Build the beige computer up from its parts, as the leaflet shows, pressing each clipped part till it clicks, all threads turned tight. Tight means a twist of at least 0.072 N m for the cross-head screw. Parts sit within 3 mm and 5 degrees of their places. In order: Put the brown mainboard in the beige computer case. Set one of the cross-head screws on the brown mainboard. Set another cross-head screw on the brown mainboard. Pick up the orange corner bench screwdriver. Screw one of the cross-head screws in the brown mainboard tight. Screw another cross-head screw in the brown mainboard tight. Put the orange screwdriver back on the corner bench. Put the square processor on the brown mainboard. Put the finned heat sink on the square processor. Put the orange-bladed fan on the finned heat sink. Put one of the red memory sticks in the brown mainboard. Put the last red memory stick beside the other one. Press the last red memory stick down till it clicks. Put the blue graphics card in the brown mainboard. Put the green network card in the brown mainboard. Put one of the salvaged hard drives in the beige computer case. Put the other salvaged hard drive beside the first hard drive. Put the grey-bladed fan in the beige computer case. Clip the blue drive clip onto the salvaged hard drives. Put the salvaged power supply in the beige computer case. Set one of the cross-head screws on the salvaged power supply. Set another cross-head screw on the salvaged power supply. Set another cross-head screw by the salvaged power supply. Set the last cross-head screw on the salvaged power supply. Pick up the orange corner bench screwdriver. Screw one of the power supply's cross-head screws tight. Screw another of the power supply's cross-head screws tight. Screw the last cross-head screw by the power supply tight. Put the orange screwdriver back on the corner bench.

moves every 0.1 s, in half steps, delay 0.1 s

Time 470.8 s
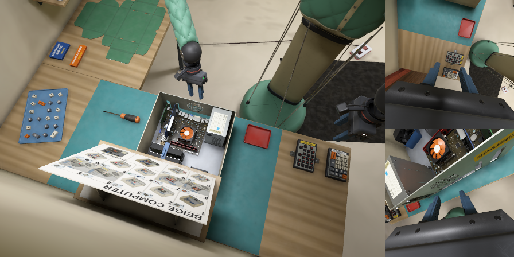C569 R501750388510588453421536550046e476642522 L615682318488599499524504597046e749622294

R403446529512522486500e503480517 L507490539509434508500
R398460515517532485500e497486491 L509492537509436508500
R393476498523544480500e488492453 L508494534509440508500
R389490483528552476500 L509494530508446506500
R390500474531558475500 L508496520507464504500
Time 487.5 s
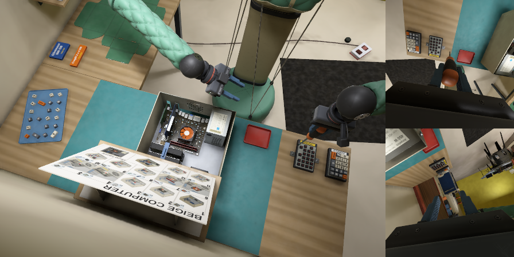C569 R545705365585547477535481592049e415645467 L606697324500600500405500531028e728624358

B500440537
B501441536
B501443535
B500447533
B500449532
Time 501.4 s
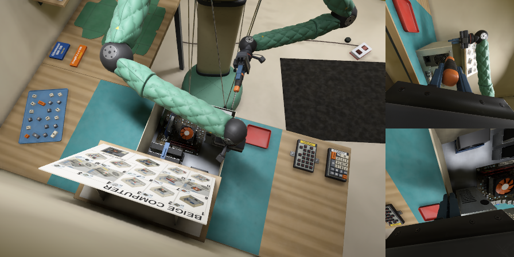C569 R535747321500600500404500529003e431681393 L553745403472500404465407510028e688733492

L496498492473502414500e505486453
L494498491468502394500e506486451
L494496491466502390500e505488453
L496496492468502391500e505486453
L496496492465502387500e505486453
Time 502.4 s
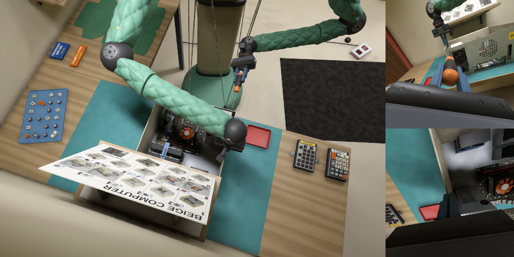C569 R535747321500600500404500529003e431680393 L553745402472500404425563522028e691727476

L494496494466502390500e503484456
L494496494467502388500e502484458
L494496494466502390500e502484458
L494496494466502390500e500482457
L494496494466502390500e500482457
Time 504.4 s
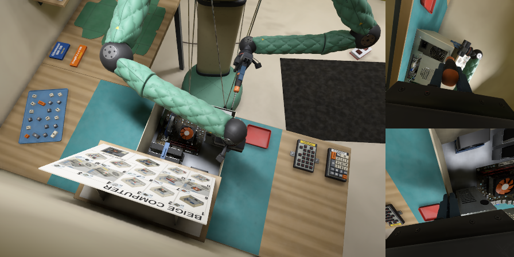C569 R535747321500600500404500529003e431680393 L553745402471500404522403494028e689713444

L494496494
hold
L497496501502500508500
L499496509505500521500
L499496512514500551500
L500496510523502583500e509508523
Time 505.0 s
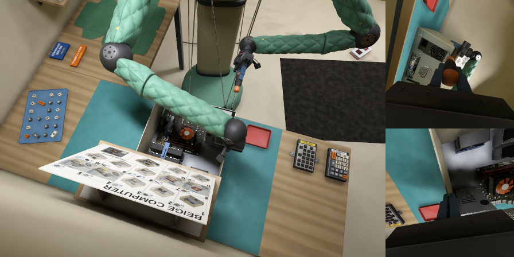C569 R535747321500600500404500529003e430680393 L553745403471500404531405491028e689714445

L500496507530502602500e508508524
L499498504532500606500
L499498504532500609500e504510527
L501498503532500609500
L499496502532500609500e504510522
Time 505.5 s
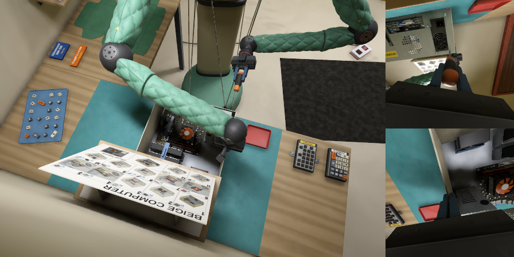C569 R535747321500600500404500529003e430680393 L553745404471500404593475472028e691717453

L499498502531500608500
L499496502532500609500e501510523
L499498504534500610500
L498498503532500609500e501508523
L498498503531500611500
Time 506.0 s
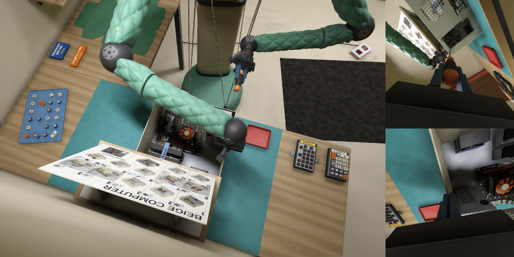C569 R535747321500600500404500529003e430680393 L554745403471500404568570479028e692720461

L499498502531500608500e500510522
L498498503534500607500
L498498503534500607500e498510521
L498498503531500608500
L498498503531500611500e498510521
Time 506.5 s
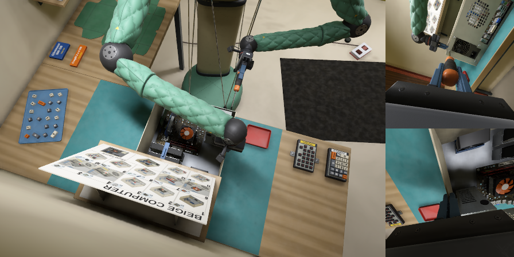C569 R535747321500600500404500529003e430680393 L553745403471500404477597507028e692723469

L498498503532500609500
L498496503532502609500e497508522
L498498503531502608500
L498498503532500609500e495510521
L498498503534500607500
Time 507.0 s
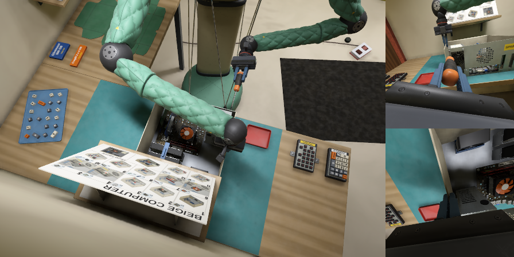C569 R535747321500600500404500529003e430680393 L554745403471500404408528528028e692726477

L496496502532500606500e494510523
L498496503523500583500
L499496502511500541500
L498498503
hold
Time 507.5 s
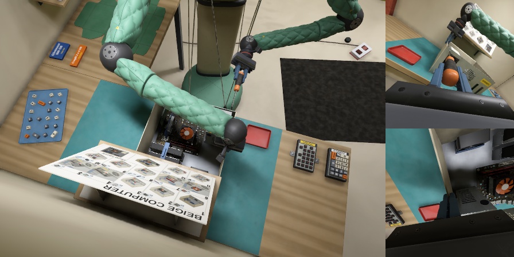C569 R535747321500600500404500529003e431680393 L553745404471500404413459527028e691729483

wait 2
L498498499
L498498496
L496498492
L494496494490500472500e497498476
L495496497479500428500e500492464
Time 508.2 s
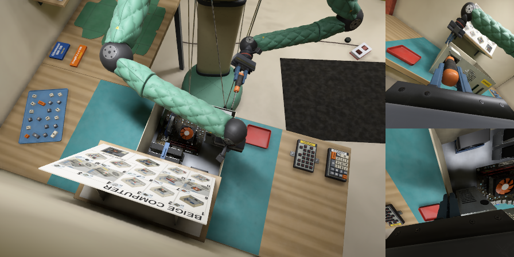C569 R535747321500600500404500529003e430680393 L553745402471500404412462527028e690729483

L497496498469500399500
L497498498464502389500e503486456
L497498498464502389500
L497496498465500384500e501486455
L497496498465500387500
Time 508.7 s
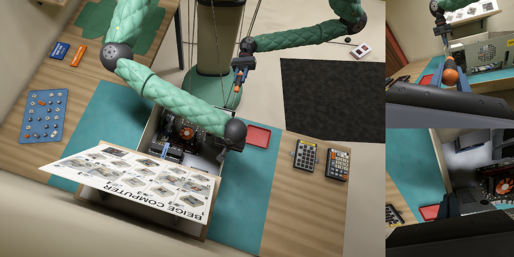C569 R535747321500600500404500529003e430680393 L553745402471500404419553524028e691726476

L497496498465502387500e501484455
L497496498465502387500
L495496497465500387500e500484457
L495496497465502387500
L495496497465502387500e500482457
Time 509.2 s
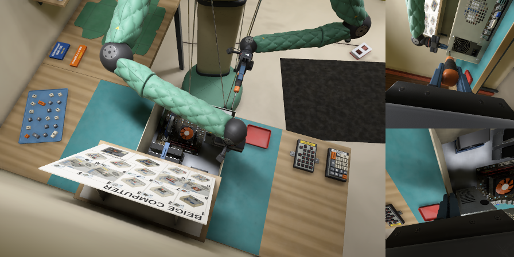C569 R535747321500600500404500529003e430680393 L553745402472500404505600499028e692723467

L497498498465502384500
L495498497465502387500e498482457
L495496497465502387500
L495496497467502388500e496480456
L495498497465502387500
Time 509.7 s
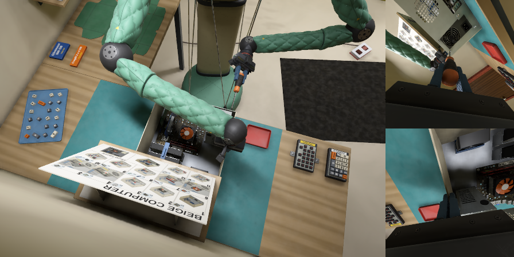C569 R535747321500600500404500529003e430680393 L553745402471500404586544474028e691720459

L495498497465502387500e496480456
L495498497465502387500
L495496497466500385500e494478455
L495498497467500388500
L495498497465500387500e494478455
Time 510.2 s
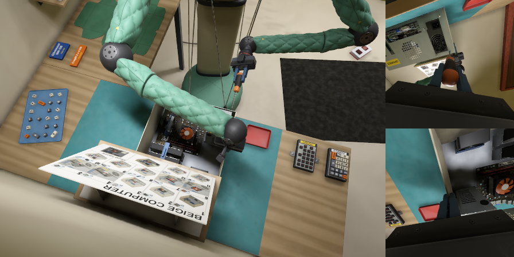C569 R535747321500600500404500529003e430680393 L553745402472500404578443477028e690716450

L497498498465502387500
L497496498475502413500
L495498497485500454500e495490475
L495498497
hold
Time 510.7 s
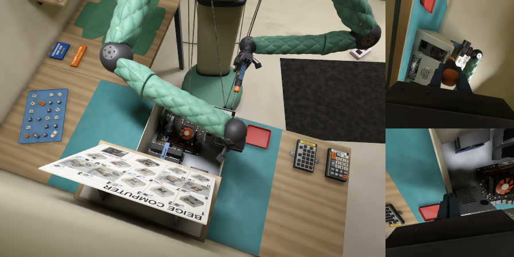C569 R535747321500600500404500529003e430680393 L553745402471500404521403494028e689713443

hold
L498496503502502511500
L500496510508502527500
L499496512517500560500
L499496509526500590500e506510523
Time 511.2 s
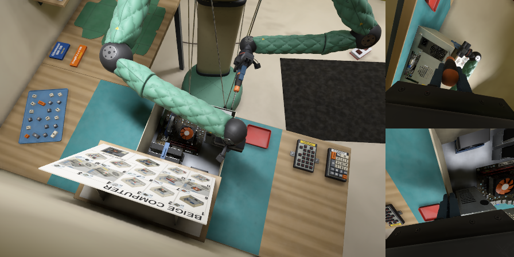C569 R535747321500600500404500529003e430680393 L553745403471500404535407489028e689713444

L499498504530500605500e507508522
L501498503532500606500
L501498503532500609500e506510526
L499498504532500609500
L499498502531500608500e503510524
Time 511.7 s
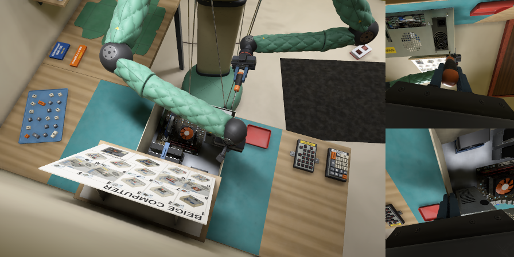C569 R535747321500600500404500529003e430680393 L554745403471500404594481472028e691716452

L499498502531500608500
L498496503532500609500e503510524
L499498504532500609500
L499498502532500606500e503508521
L498498503532500606500
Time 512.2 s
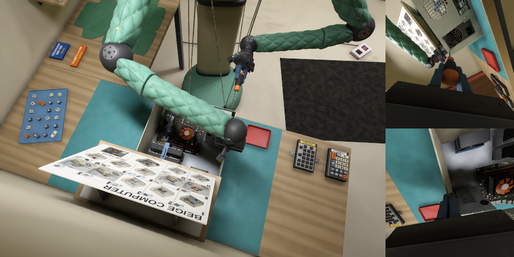C569 R535747321500600500404500529003e430680393 L554745403471500404564575481028e692720461

L498498503532500609500e500510522
L498498503531500611500
L499498502532500609500e500510522
L498498503532500609500
L498498503532500609500e498508521
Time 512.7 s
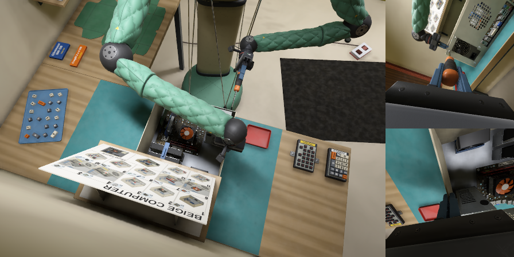C569 R535747321500600500404500529003e430680393 L554745403471500404471595509028e692723468

L498498503531500608500
L498496503531502611500e498508521
L497498505532502609500
L498496503532500609500e495510521
L498498503534500607500
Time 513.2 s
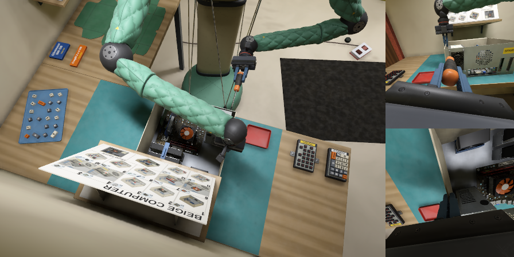C569 R535747321500600500404500529003e430680393 L553745404470500404407523529028e692726476

L496498502532500606500e495510521
L496496502519500568500
L498496503507500529500
hold
hold
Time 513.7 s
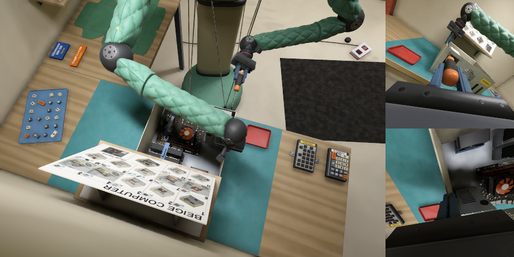C569 R535747321500600500404500529003e430680393 L553745404471500404412460527028e691728482

L497498501
L497498498500500500500
L497496493
L496496492497500493500
L496498495485500454500
L497498498473500414500e501490462
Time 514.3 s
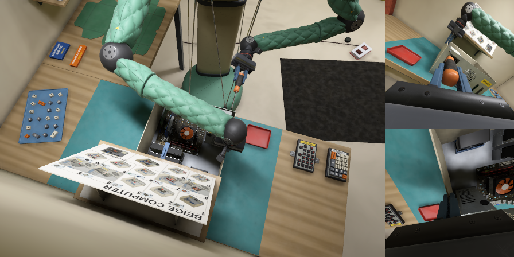C569 R535747321500600500404500529003e430680393 L553745402471500404412462527028e691728481

L498498496466500393500
L497496498465500387500e501486455
L495496497465500384500
L497496498465500387500e500486457
L498498496464502389500
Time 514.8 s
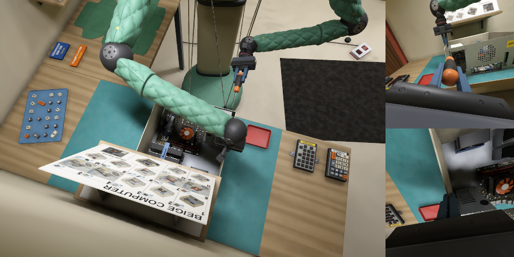C569 R535747321500600500404500529003e430680393 L553745402471501404418552525028e691725473

L498496496465502387500e501482455
L495496497464500386500
L495496497465500387500e498484457
L495496497465500387500
L495496497465502384500e499480456
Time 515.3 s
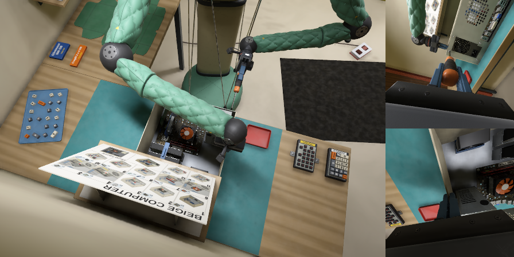C569 R535747321500600500404500529003e430680393 L553745402472500404503600499028e691722465

L495498497465502387500
L495496497465502387500e499480456
L495496497464502386500
L495496497465502387500e498480457
L495496497465502384500
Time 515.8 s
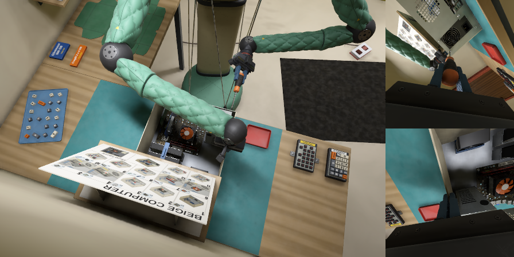C569 R535747321500600500404500529003e430680393 L553745402472500404585546475028e691719457

L495498497465502387500e494480455
L495498497464502386500
L495498497466502390500e493478457
L495498497465502387500
L495498497464500386500e491478456
